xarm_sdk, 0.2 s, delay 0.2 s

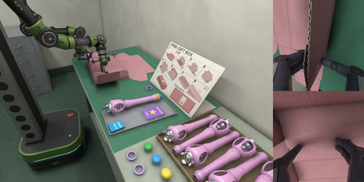R 515 -75 18, 0 1 -100, -9 100 1, 89, tips 0 -54 145, 12 52 146, -12 53 147. L 411 173 37, 37 4 -93, -92 -9 -37, 9, tips 0 13 122, 12 -13 125, -12 -13 125. Base. Camera 414 -1163 628, 25 77 -58, 95 -30 0
right.set_servo_cartesian([515.0, -74.7, 17.5, 179.4, 0.3, -175.1])
right.set_gripper_position(602)
right.move_thumb(0.0, -53.9, 145.2)
right.move_index(11.5, 52.4, 146.5)
right.move_middle(-11.5, 52.8, 146.6)
left.set_servo_cartesian([411.4, 173.2, 37.2, -158.0, 0.3, -84.4])
left.set_gripper_position(61)
left.move_thumb(0.0, 13.0, 121.8)
left.move_index(11.5, -13.4, 125.2)
left.move_middle(-11.5, -12.8, 124.6)
base.move(0.0, 0.0, 0.0)

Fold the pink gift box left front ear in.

right.set_servo_cartesian([511.5, -75.6, 2.7, 180.0, 0.0, -174.5])
right.set_gripper_position(617)
right.move_thumb(0.0, -52.0, 146.0)
right.move_index(11.5, 57.2, 147.4)
right.move_middle(-11.5, 54.3, 147.0)
left.set_servo_cartesian([409.5, 162.6, 40.9, -158.1, -0.1, -84.4])
left.set_gripper_position(3)
left.move_thumb(0.0, 6.6, 123.4)
left.move_index(11.5, -6.5, 126.4)
left.move_middle(-11.5, -6.8, 125.5)
base.move(0.1, -0.1, 0.0)
